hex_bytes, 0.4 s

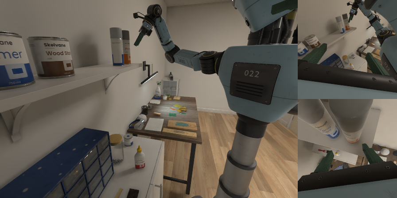R -75 -47 892, -53 84 -10, -19 0 98, 81. L 251 -118 332, -56 22 80, 79 43 44, 110. Camera 708, 0 34 94, 100 1 0

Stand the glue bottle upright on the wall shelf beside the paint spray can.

6136078FD81E7B97CA42C800800800800800800000
